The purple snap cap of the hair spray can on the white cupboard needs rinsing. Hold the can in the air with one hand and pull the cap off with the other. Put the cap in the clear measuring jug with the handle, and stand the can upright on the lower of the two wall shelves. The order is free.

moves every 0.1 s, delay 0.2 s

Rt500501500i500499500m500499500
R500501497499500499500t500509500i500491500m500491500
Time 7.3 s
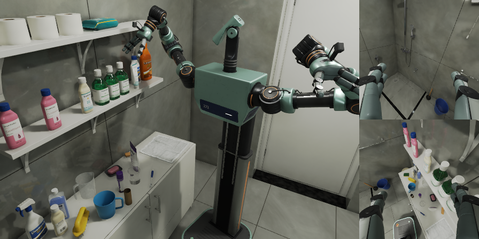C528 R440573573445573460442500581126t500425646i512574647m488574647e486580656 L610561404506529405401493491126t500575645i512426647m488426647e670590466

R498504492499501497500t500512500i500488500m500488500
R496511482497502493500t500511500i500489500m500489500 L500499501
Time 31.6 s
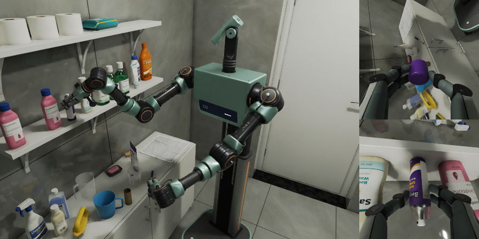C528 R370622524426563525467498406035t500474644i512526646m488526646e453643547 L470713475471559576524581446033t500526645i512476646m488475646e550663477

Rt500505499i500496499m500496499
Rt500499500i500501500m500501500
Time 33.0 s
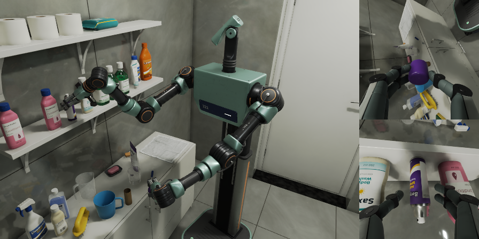C528 R372622523426563524467498406066t500458645i512541646m488541646e454644546 L470713475471559576524581446033t500526645i512476646m488475646e550663477

R543505478501490502500t500499500
R540518476501485503500
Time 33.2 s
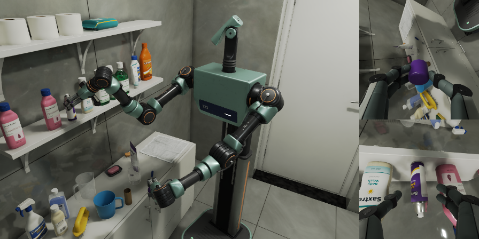C528 R379620520425562523468497405071t500456645i512543646m488544646e456645544 L470713475471559576524581446033t500526645i512476646m488475646e550663477

R535527480501482502500
R531529485500481500500
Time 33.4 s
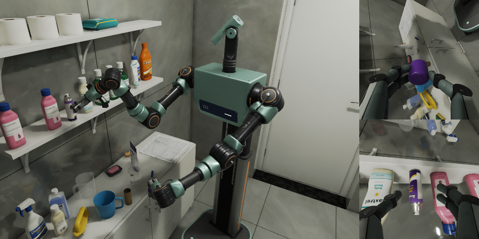C528 R387622515423561517477498403071t500455645i512543646m488544646e462649540 L470713475471559576524581446033t500526645i512476646m488475646e550663477

R529530488500480498500
R529530490500480498500
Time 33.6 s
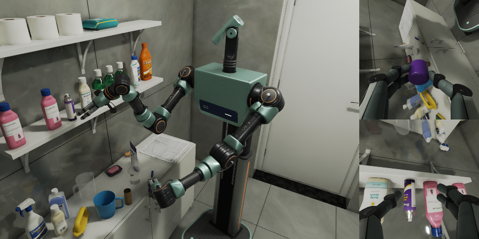C528 R394628511420560507490498401072t500455645i512544646m488544646e469657540 L470713475471559576524581446033t500526645i512476646m488475646e550663477

R530530491501480498500
R531531492501480498500
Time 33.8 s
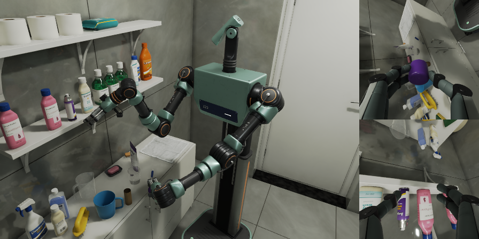C528 R400635508421561495504498400072t500455645i512544646m488544646e475664542 L470713475471559576524581446033t500526645i512476646m488475646e550663477

R531531492501480498500
R531530493500480498500
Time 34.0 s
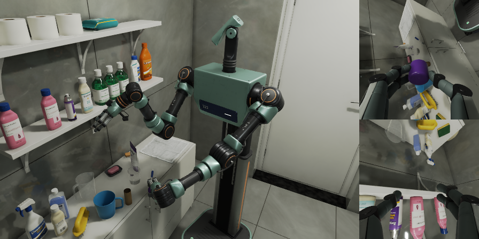C528 R406641506423562485519499402072t500455645i512544646m488544646e480670546 L470713475471559576524581446033t500526645i512476646m488475646e550663477

R531530494500480498500
R531530495501479498500
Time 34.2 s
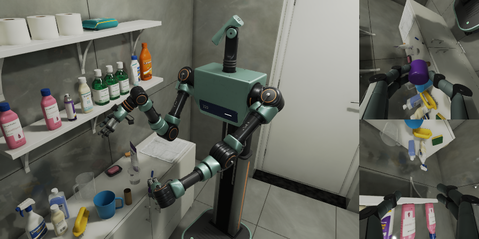C528 R412648504427563474532499405072t500455645i512544646m488544646e485675551 L470713475471559576524581446033t500526645i512476646m488475646e550663477

R532529495501479498500
R533528495500480498500
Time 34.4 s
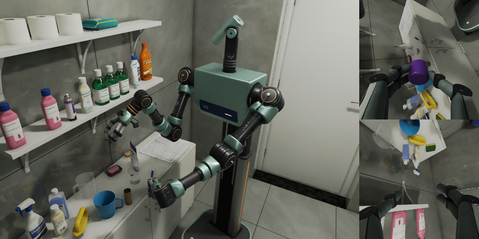C528 R419654502432564464546499411072t500455645i512544646m488544646e490680557 L470713475471559576524581446033t500526645i512476646m488475646e550662477

R534529495500480499500
R534528496500480499500
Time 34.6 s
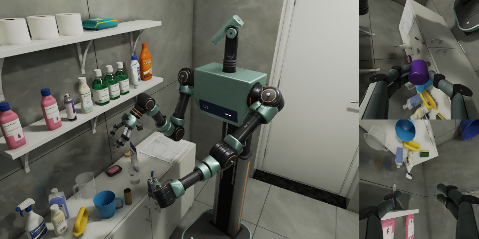C528 R426661501439565455559499419072t500455645i512544646m488544646e493683563 L470713475471559576524581446033t500526645i512476646m488475646e550662477

R535529496500480499500
R534528496499480499500
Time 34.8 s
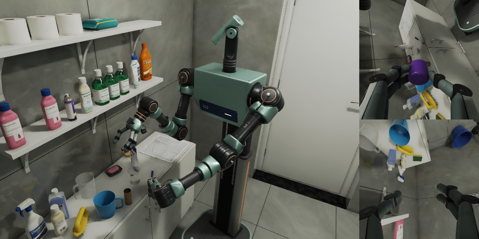C528 R432667500446565447570498428072t500455645i512544646m488544646e498686570 L470713475471559576524581446033t500526645i512476646m488475646e550662477

R534528497499480498500
R533528497499480498500
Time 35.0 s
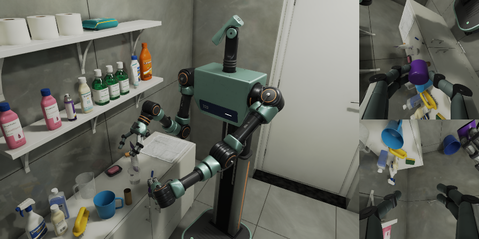C528 R440673499455566440579498439072t500455645i512544646m488544646e503688577 L470713475471559576524581446033t500526645i512476646m488475646e550662477

R532528497498480499500
R533529497498480499500
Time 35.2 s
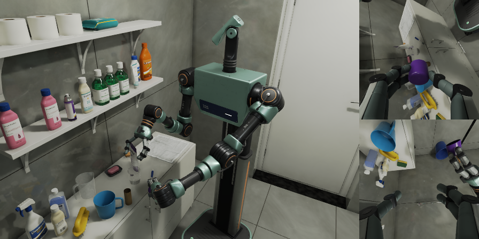C528 R447679498465566433587496451072t500455645i512544646m488544646e506689584 L470713475471559576524581446033t500526645i512476646m488475646e550662477

R532530496497479498500
R530531495497480498500
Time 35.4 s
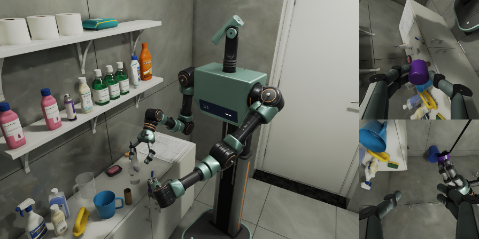C528 R454685497475565428593495464072t500455645i512544646m488544646e509689591 L470713475471559576524581446033t500526645i512476646m488475646e550662477

R526530494496482499500
R523527494496485499500
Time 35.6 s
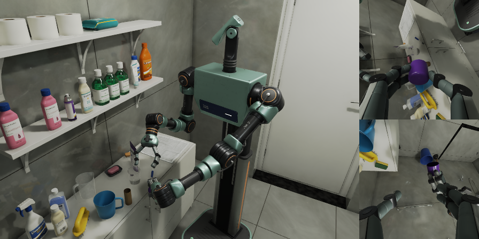C528 R460692496487564424597493478072t500455645i512544646m488544646e511689596 L470713475471559576524581446033t500526645i512476646m488475646e550662477

R516519495497489499500
R509511497498493499500
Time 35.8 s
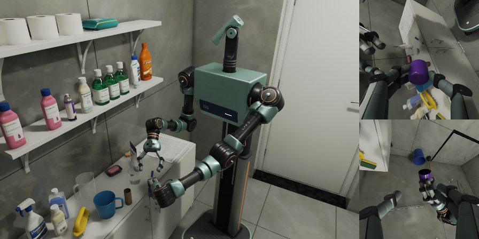C528 R466698495498562422599492491072t500455645i512544646m488544646e513689599 L470713475471559576524581446033t500526645i512476646m488475646e550662477

R504504499
hold
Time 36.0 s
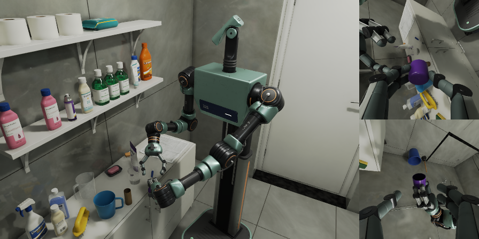C528 R469702494503560420600491498072t500455645i512544646m488544646e515689600 L470713475471559576524581446033t500526645i512476646m488475646e550662477

hold
hold
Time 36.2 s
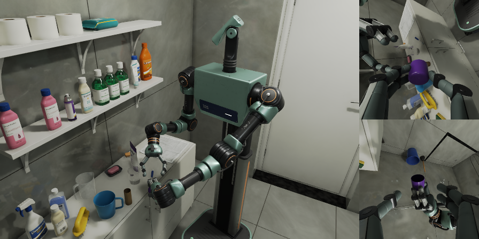C528 R469703494505560420600491500072t500455645i512544646m488544646e514689600 L470713475471559576524581446033t500526645i512476646m488475646e550662477

hold
hold
R500499500
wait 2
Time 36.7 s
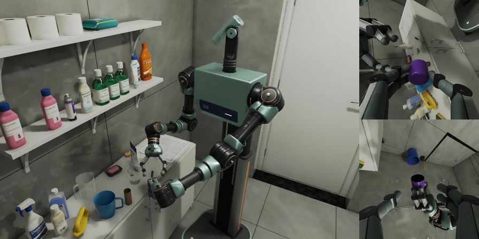C528 R469702494505560420600491499072t500455645i512544646m488544646e514689600 L470713475471559576524581446033t500526645i512476646m488475646e550662477

hold
R501503496t500505500i500495500m500495500
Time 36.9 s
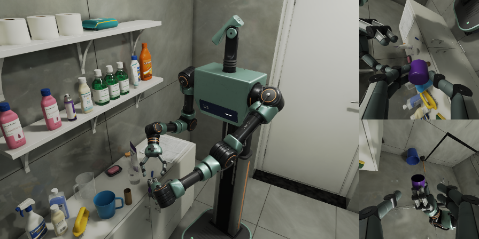C528 R469702494505560420600491499072t500455645i512544646m488544646e514689600 L470713475471559576524581446033t500526645i512476646m488475646e550662477

R501507490
R501514480t500505500i500495500m500495500
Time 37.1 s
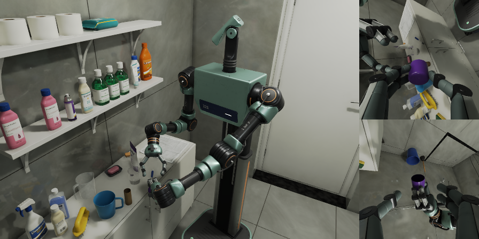C528 R469703493505560420600491499072t500455645i512544646m488544646e514689600 L470713475471559576524581446033t500526645i512476646m488475646e550662477

R501519473t500505500i500495500m500495500
R502518473t500501500i500499500m500499500
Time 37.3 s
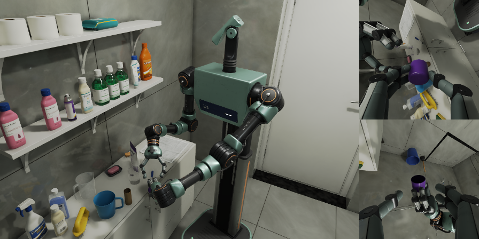C528 R469705491505560420600491499064t500459645i512540646m488540646e515689598 L470713475471559576524581446033t500526645i512476646m488475646e550662477

R502514480501500501500t500509499i500493500m500493500
R502510487t500502500i500497500m500497500
